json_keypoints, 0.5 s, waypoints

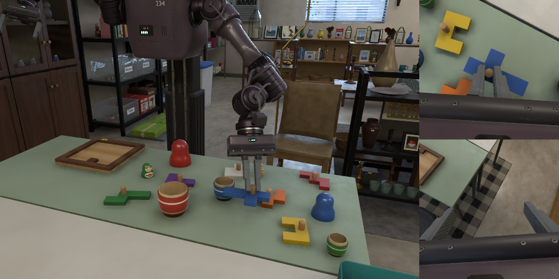R 303 -510 391, 64 22 -73, 54 -81 23, 110. L 580 514 74, 45 21 -87, 42 -91 0, 13. Base. Camera 1236 663 446, -87 -34 -36, -37 93 0
{"right": {"points": [225.3, -536.2, 479.1, 267.6, -456.8, 376.5, 337.4, -562.4, 405.9]}, "left": {"points": [526.7, 488.5, 178.1, 587.4, 499.4, 73.9, 573.6, 528.9, 74.0]}, "base": [0.0, 0.0, 0.000]}

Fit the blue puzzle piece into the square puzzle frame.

{"right": {"points": [224.9, -536.3, 479.0, 267.4, -457.0, 376.4, 337.1, -562.6, 405.9]}, "left": {"points": [502.5, 428.1, 224.8, 563.2, 429.1, 120.7, 559.5, 449.1, 120.8]}, "base": [-0.1, -0.1, 0.000]}
